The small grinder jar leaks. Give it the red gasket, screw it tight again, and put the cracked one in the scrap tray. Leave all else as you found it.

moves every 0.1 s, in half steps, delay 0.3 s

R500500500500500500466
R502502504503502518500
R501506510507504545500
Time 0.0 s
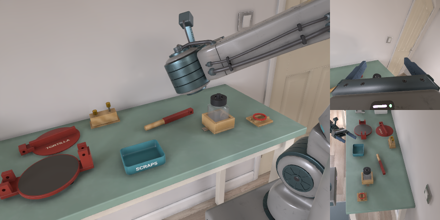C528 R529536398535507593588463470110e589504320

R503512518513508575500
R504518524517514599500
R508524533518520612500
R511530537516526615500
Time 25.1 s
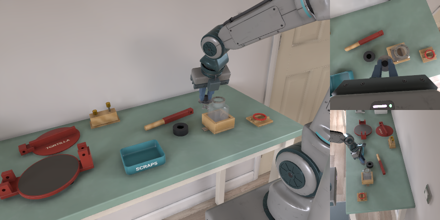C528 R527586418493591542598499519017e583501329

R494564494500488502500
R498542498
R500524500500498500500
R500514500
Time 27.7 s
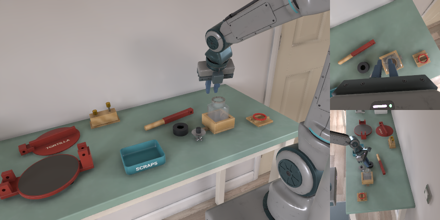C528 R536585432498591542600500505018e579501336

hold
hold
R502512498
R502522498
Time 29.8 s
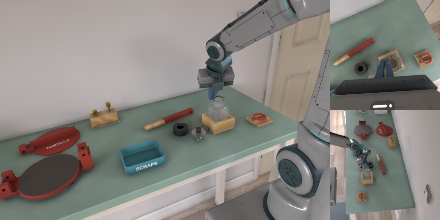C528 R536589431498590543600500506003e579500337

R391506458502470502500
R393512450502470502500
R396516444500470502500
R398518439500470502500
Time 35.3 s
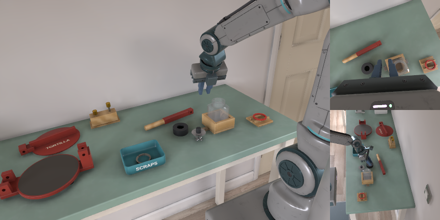C528 R532586435494590543599501512018e578500340

R616520500498526498500
R615526494498528498500
R611534488500528500500
R606544482500526500500
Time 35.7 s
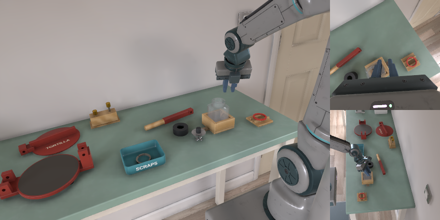C528 R556588439502590543600501492018e579500336

R592556479498526498500
R572562481498524498500
R543556487500518500500
R523544492500512500500
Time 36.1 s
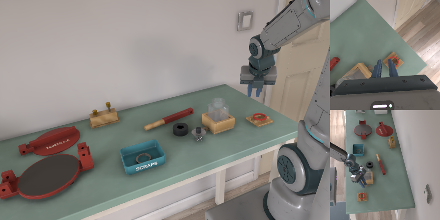C528 R579595437510591541596501473018e580500335

R508530497
R502518500500504500500
R500508500
hold
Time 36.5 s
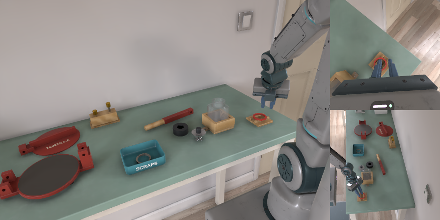C528 R590606434516591538592501460018e579500340

hold
hold
hold
R500512500
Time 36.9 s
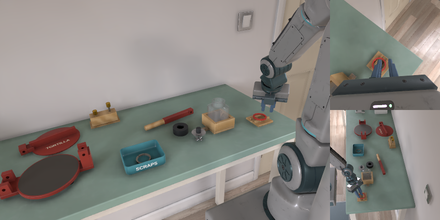C528 R590609433517591538591500459018e579500342

R498526500
R498530500
R500524498
R500514500
R500510500
hold
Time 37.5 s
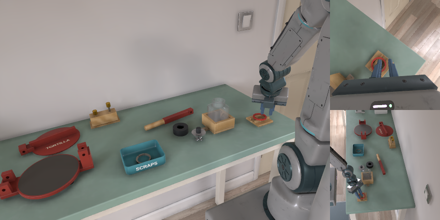C528 R590613433517591538591500459018e578500346

hold
hold
R500500500500500500482
hold
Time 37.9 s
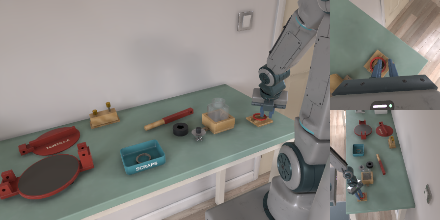C528 R590615433517591538591500459018e578500348

hold
hold
hold
hold
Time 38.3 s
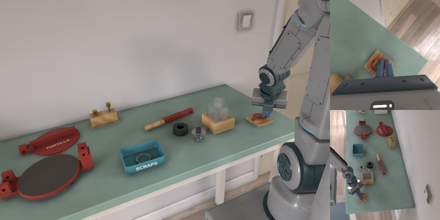C528 R590615433517591538591500459003e578500348

R496476500500496500500
R490450501500490500500
R470422504500482498500
R447412508498476498500
R423414511500472500500
R409424508500472502500e503504464
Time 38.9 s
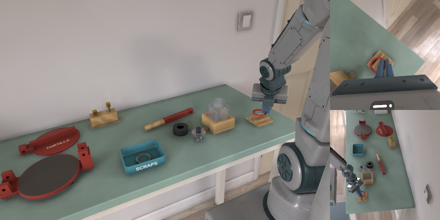C528 R588608433515591539593500463003e579500343

R402436503500472500500
R396446497500474500500
R396462493500474500500
R407478489500476502500
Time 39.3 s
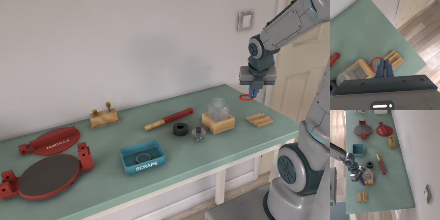C528 R572591435508591541598500482003e580501333

R431498489500482502500
R457510491500488502500
R478514494500494500500
R490512499500496500500
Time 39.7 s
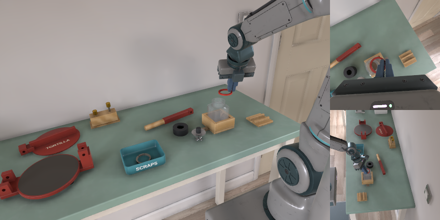C528 R552585433500591542600500499003e581501331

R498508500
hold
hold
hold
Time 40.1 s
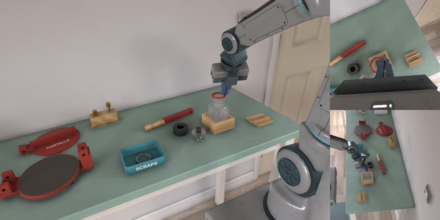C528 R548587432498591542600500504003e580501332

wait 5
R498508500499500486500
R494514502500500476500
R494512502501500480500
R498508500
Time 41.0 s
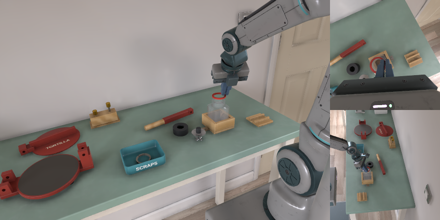C528 R548587432498591542600500504003e581501332

R506504498
R506502500500500502500
R504504500499500514500
R504508500498500524500
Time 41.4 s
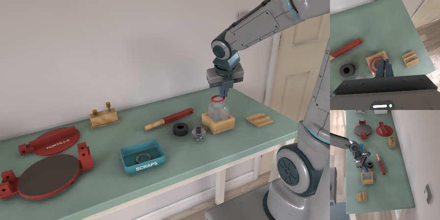C528 R547590432509590542599488504003e578500336

R502508500499500518500
R498504500
hold
hold
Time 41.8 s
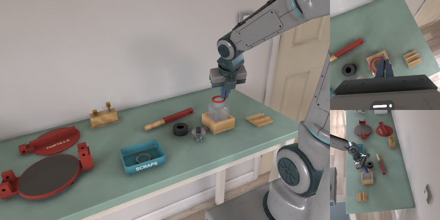C528 R548591432501591542600497504003e579500334

hold
R500500502500500502515
hold
R500500500
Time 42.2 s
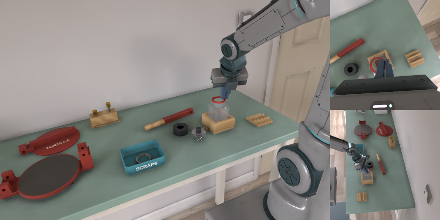C528 R548591432499591541600499504003e580500334

hold
hold
hold
R492484495500496500500
R479470488500492500500
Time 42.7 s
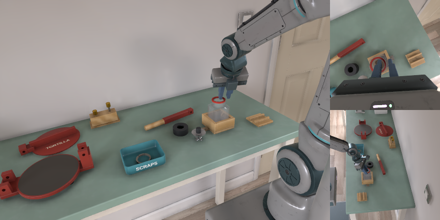C528 R548591432498591541600500504018e580500334

R448472470500484500500
R421490450500476500500
R408512435500472500500
R413532430500470500520e499502490
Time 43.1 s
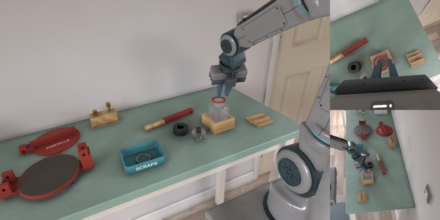C528 R545587430496591541600500508018e581501332

R428554439498474500500e492500503
R445568452498480500500
R468562470500488500500
R485546485
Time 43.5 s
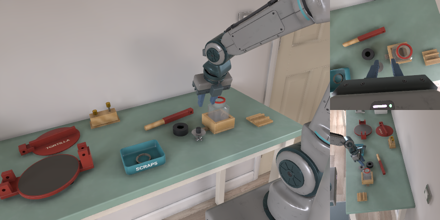C528 R527591417489591540596500527038e582501329

R496530494500498502500
R500520498
hold
R500502500
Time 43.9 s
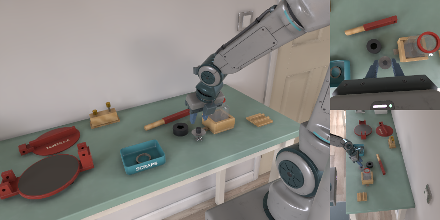C528 R522602412486591539594499534038e579501333

hold
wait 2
R498518500
R498534500
R498538502
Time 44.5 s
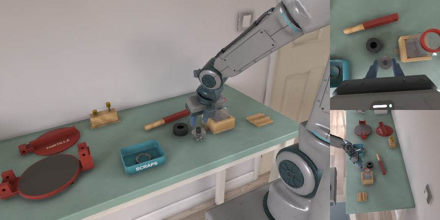C528 R522604412486591539594500534038e578501335

R500528500
R500520498
R500512500
hold
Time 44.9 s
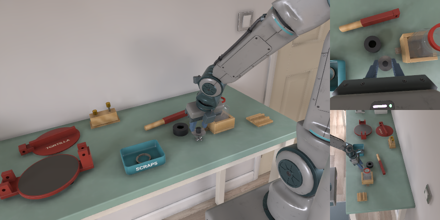C528 R521610412486591539594500534038e576500339

R500502500
R500500500500500500470
R500500500
hold
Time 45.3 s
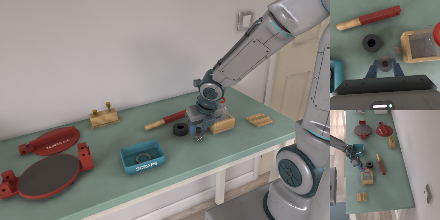C528 R521612412486591539594500534038e575500341

hold
hold
hold
hold
hold
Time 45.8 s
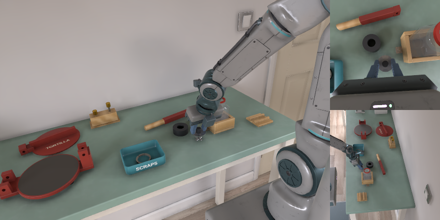C528 R521612412486591539594500534019e575500341

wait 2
R502478502500504500500
R506452504500510500500
R513422511500516500500
R523404520500522500500
R530396526500524500500
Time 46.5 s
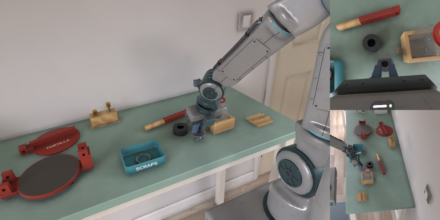C528 R522611412486591539594500533017e575500340

R538400531500524500500
R542414533500522500500
R540430533500520498500
R532460526500514498500
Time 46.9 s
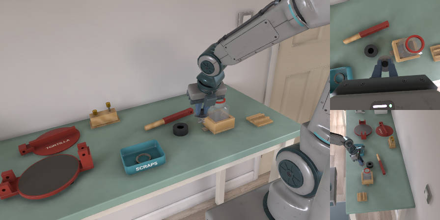C528 R525593415491591540598500520017e580501330

R523488518500510500500
R513506509
R506508502500504500500
R502506500
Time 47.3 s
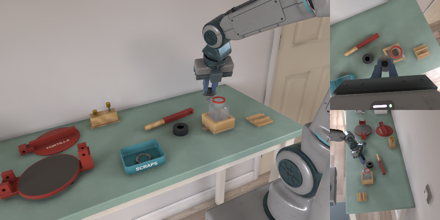C528 R533578421497591541600500507017e582502327

hold
hold
hold
hold
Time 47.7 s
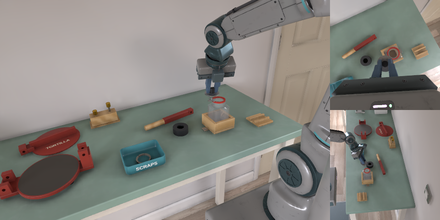C528 R535580423498591541600500504017e581502327

R513500515
R528504530
R539510541
R541516539
R528528526
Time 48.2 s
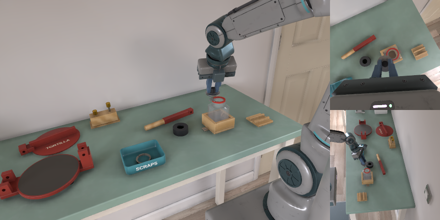C528 R536580424498591541600500504017e581502328

R511536511
R502536500
R500528498
R500520500
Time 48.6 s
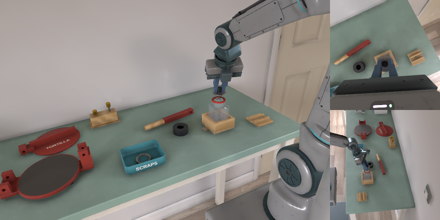C528 R543584431498591541600500504017e581501332

R500512500
R500506500
R500504500500500500521
hold
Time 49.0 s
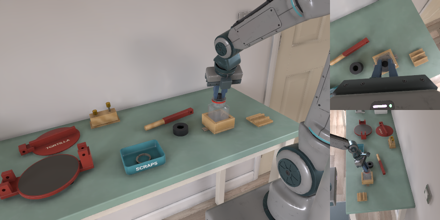C528 R543590431498591541600500504017e580501335

hold
hold
hold
hold
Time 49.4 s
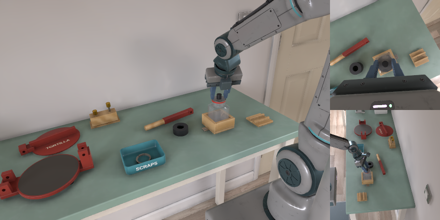C528 R543590431498591541600500504037e580501335

R500480500e497502488
R498458500e499502480
R478446500
R456454501
R426482499490500499500
R406510493480500499538
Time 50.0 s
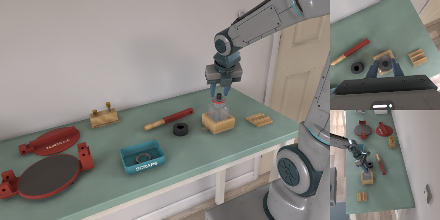C528 R542586431498591541600500504038e579501333

R401538489474502500500
R405554483472502500500
R415568478472502500500
R427578477472502500500
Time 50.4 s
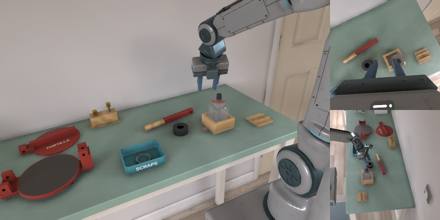C528 R529582430499594535600500504058e577500340

R445582478474502502500
R463578483476502502500
R481560491482500501500
R490542495488500501500
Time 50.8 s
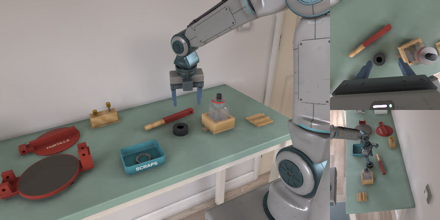C528 R511595426500599515600499502076e569502360

R496524496494500502500
R500516498496500500500
hold
hold
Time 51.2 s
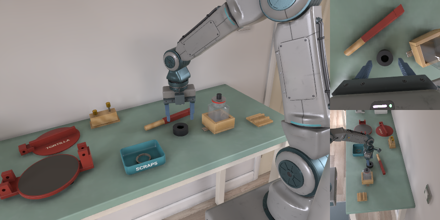C528 R506608424500600502600500501076e563505372

hold
R500500500
hold
hold
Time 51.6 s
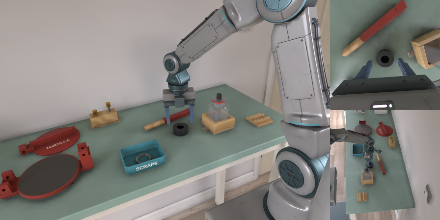C528 R506610423500600500600500501076e563506373

hold
R500520500
R500540498
R500548500
R500538500
R500526500
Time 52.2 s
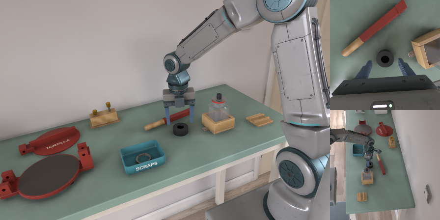C528 R506611423500600500600500501076e562506374

R500516500
hold
hold
R502500500500500500469
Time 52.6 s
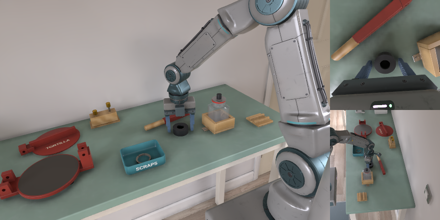C528 R506619423500600500600500501076e560508378

hold
R500500500
hold
hold
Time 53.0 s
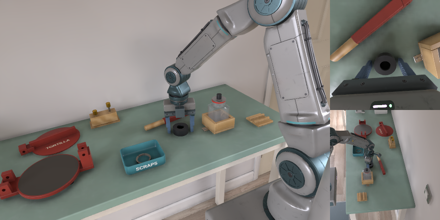C528 R506620423500600500600500501076e560508378

hold
R502476500
R504452500
R514424505
R526410508
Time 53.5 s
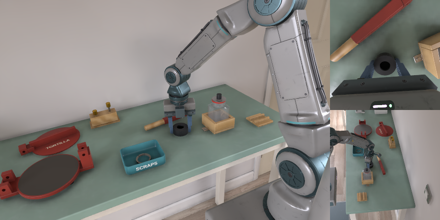C528 R506620423500600500600500501057e560508378

R541402513
R553406514
R565414517
R575424517
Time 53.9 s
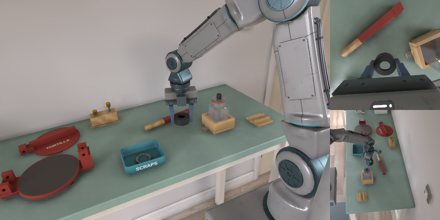C528 R508606424500600500600500501057e565505371

R587436516
R593450513
R590476506
R578498504500500498500
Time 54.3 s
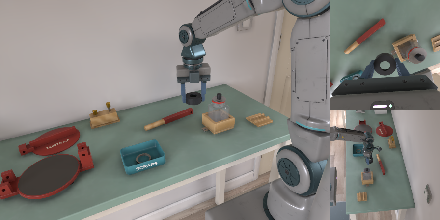C528 R521588428499600500600501501057e571502360

R552516502
R528524500
R510522501
R502516500
